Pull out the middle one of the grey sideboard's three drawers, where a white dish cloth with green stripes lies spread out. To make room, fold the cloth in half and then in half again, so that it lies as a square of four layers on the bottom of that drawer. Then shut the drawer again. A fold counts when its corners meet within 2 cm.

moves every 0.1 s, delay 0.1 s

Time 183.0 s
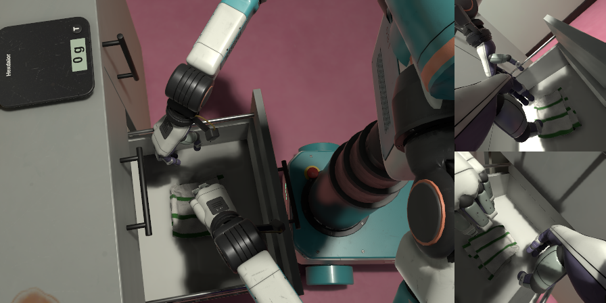C572 R477745332530595502415527454039t515520622i521575623m504575623r487576619l472577607e525677411 L493744298490599498541503409040t515480622i521425623m504425623r488425619l472423607e548673211

R529477509500485505500 L507477471498483494500
R528477509500485506500 L505478471498483494500
R528477509500485506500 L505478471498483494500
R529477509500485506500 L505478471497484495500
R529478508500485506500 L505478471497484494500
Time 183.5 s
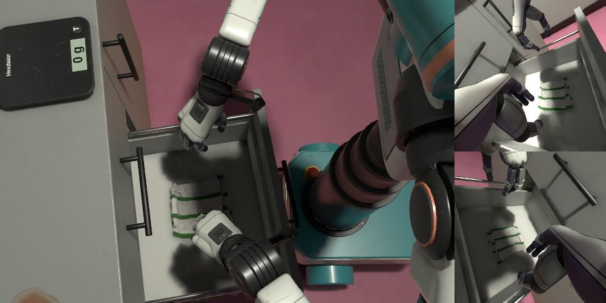C572 R492732337517598509430518431039t515520622i521575623m504575623r487576619l472577607e531669425 L497732281503600493568493427040t515480622i521425623m504425623r488425619l472423607e557664202

R529478508500485505500 L505478471498483494500
R520484506500489503500 L504484479499488496500
hold
R501500500 L501499499
R500500500500500500500 L500500500
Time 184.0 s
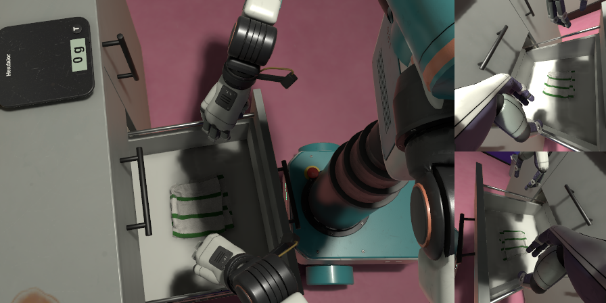C572 R502724340508599511442514420039t515520622i521575623m504575623r487576619l472577607e535662433 L499724271511599492581487442040t515480622i521425623m504425623r488425619l472423607e560654195

hold
L500500500
hold
R506500500499500500500
R523501501493500501500
R540502501487500502500
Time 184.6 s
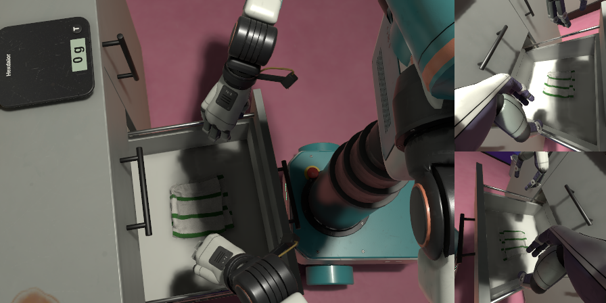C572 R503724340508599510442513419039t515520622i521575623m504575623r487576619l472577607e536662433 L499724271511599492581487442040t515480622i521425623m504425623r488425619l472423607e560654195

R547502502485500502500
R547502502485500502500 L501499500500499500500
R546503501485500502500
R546504501485499502500
R545504501486499502500e535486508
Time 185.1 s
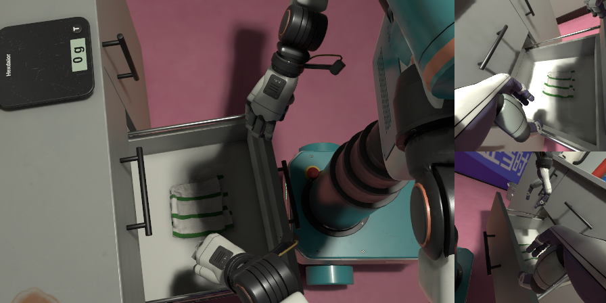C572 R527726339504599484442489419039t515520622i521575623m504575623r487576619l472577607e557654442 L499724271511599492581487443040t515480622i521425623m504425623r488425619l472423607e560654195

R540503501488499502500e531489504
R524502501493499501500e519493502
Re506498501
R500500500
hold
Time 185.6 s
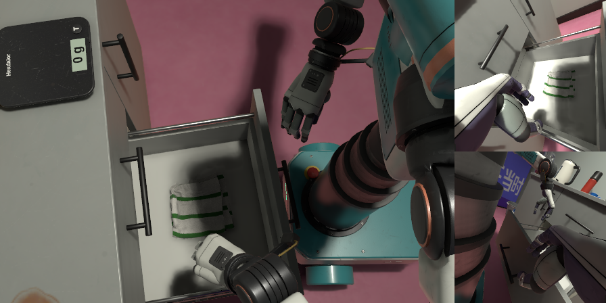C572 R543727339502595468444474421040t515520622i521575623m504575623r487576619l472577607e569649445 L499724271511599492581487443040t515480622i521425623m504425623r488425619l472423607e560654195

R501504500
R501519501
R501532500
R501536500
R502536500
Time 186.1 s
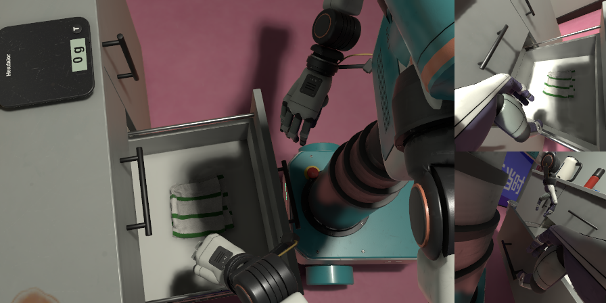C572 R543734339502595468444474421040t515520622i521575623m504575623r487576619l472577607e572654442 L499724271511599492581487443040t515480622i521425623m504425623r488425619l472423607e560654195

R502536500
R500534500
R495528500
R489520499
R483511497
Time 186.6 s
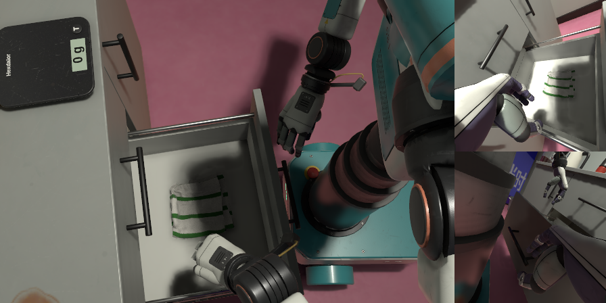C572 R543753339502595468444474421040t515520622i521575623m504575623r487576619l472577607e576664434 L499724271511599492581487443040t515480622i521425623m504425623r488425619l472423607e560654195

R475503496
R467500495
R456500494500501500500
R451499493r499502500
R449499492r499502500
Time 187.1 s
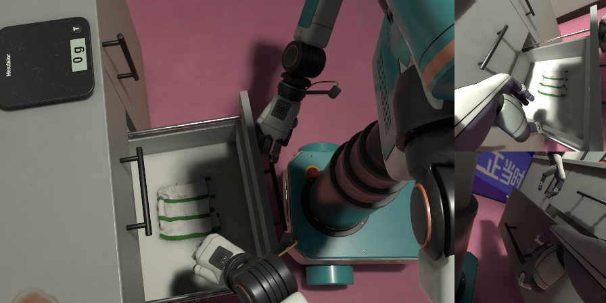C572 R528756336502595467444474422040t515520622i521575623m504575623r488575619l473577607e562669432 L499724271511599492581487443040t515480622i521425623m504425623r488425619l472423607e560654195

R448499492l499501500
R448499492
R449499492r499502500l499501500
R448499492r498502500
R448499492
